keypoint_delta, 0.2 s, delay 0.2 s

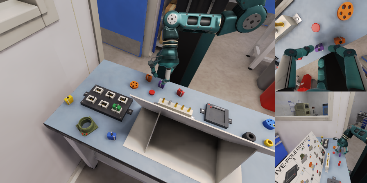R 154 480 492, 0 100 0, -8 0 100, 47, tips 0 -32 152, 27 16 152, -27 16 153. Base. Camera 547, 6 77 63, 100 -7 0

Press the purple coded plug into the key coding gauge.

R501502500500500495499500504t500500500i500500500m500501499 B500500500
